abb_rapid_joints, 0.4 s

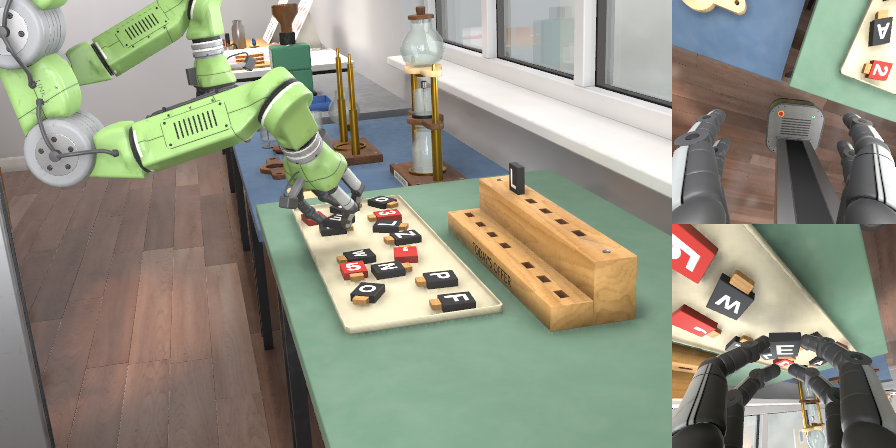R joints 23 -29 29 104 66 -106 -112, 431 -200 70, 44 39 -81, -61 79 5, 32, tips 18 -22 147, 18 25 147, -18 12 144, -18 -12 144. L joints -4 -54 75 94 125 145 -137, 346 169 147, 6 -5 -100, 10 -99 5, 126, tips 18 74 147, 18 -74 147, -18 -74 147, -18 74 147. Torso joints 759. Base. Camera -14 -1406 460, 33 89 -31, 93 -36 -8
T_ROB_R: MoveAbsJ [22.7,-28.8,29.3,104.4,66.0,-106.4,-112.3], vmax, fine, tool0;
T_ROB_R: g_MoveTo 31.5;
T_ROB_R: Set_thumb [18.1,-22.1,146.6];
T_ROB_R: Set_index [18.4,25.5,146.6];
T_ROB_R: Set_middle [-18.4,12.3,144.2];
T_ROB_R: Set_ring [-18.4,-12.3,144.2];
T_ROB_L: MoveAbsJ [-3.8,-53.7,74.9,93.7,124.9,145.0,-137.3], vmax, fine, tool0;
T_ROB_L: g_MoveTo 126.1;
T_ROB_L: Set_thumb [18.4,74.0,146.6];
T_ROB_L: Set_index [18.4,-74.1,146.5];
T_ROB_L: Set_middle [-18.4,-74.1,146.5];
T_ROB_L: Set_ring [-18.4,74.1,146.5];
Set_torso [759.3];
Set_base [0.0,0.0,0.0];

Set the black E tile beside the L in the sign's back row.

T_ROB_R: MoveAbsJ [27.5,-23.7,30.5,101.1,68.7,-106.1,-81.3], vmax, fine, tool0;
T_ROB_R: g_MoveTo 16.5;
T_ROB_R: Set_thumb [18.1,-12.6,144.1];
T_ROB_R: Set_index [18.4,10.4,143.1];
T_ROB_R: Set_middle [-18.4,8.2,142.7];
T_ROB_R: Set_ring [-18.4,-8.3,142.6];
T_ROB_L: MoveAbsJ [-3.8,-54.3,75.5,93.2,125.7,144.0,-136.6], vmax, fine, tool0;
Set_base [0.1,0.0,0.0];
